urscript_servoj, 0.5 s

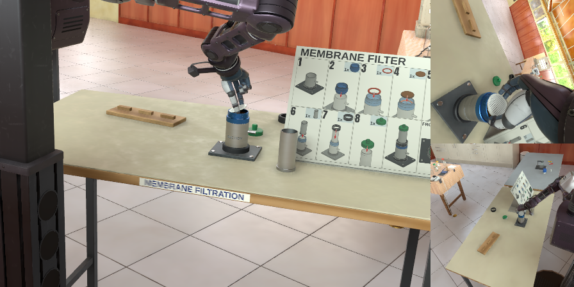R joints 71 72 -104 121 21 -54 54, 449 -295 924, 10 -33 -94, 96 29 0, 44, tips 13 10 105, 19 68 105, 5 66 106, -8 34 54, -18 33 49. Torso joints 743. Base. Camera -1000 -818 1342, 88 35 -32, 39 -92 5
servoj([1.2434, 1.2650, -1.8095, 2.1077, 0.3716, -0.9438, 0.9492])
rq_move(116)
set_thumb([0.013, 0.010, 0.105])
set_index([0.019, 0.068, 0.105])
set_middle([0.005, 0.066, 0.106])
set_ring([-0.008, 0.034, 0.054])
set_little([-0.018, 0.033, 0.049])
set_torso([0.743])
set_base([0.000, 0.000, 0.0000])

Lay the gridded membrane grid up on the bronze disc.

servoj([1.2424, 1.2647, -1.8096, 2.1068, 0.3710, -0.9423, 0.9494])
rq_move(90)
set_thumb([0.013, 0.005, 0.105])
set_index([0.019, 0.073, 0.105])
set_middle([0.005, 0.072, 0.106])
set_ring([-0.009, 0.034, 0.054])
set_base([0.000, 0.000, -0.0001])
